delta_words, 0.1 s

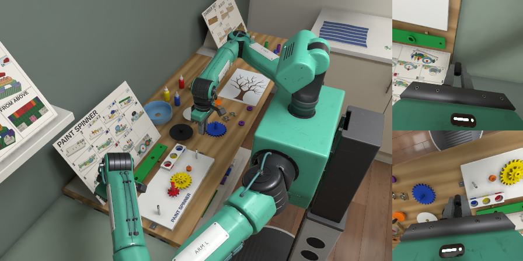R 23 917 988, 0 100 0, -51 1 -86, 17. L -298 895 648, -35 92 17, -43 0 -90, 17. Base. Camera 1050, 0 68 73, 100 0 0

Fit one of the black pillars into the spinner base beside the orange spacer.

R left 15 down 3 near 38 ccw 3 close 17 L right 0 tipaway 0 close 17 B500500500
